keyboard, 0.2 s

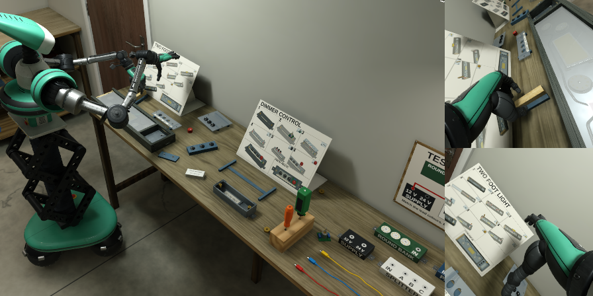R -272 1070 1992, 28 94 21, 42 -32 85, 96, tips 15 -36 106, 21 129 107, 4 130 108, -13 131 104, -30 123 86. L -470 1288 2144, 1 100 0, -84 1 54, 20, tips 15 -22 124, 15 -71 125, 6 -44 74, -10 -40 66, -21 -39 60. Base. Camera 2232, 1 62 78, 100 -2 0

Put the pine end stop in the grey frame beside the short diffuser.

L> f12
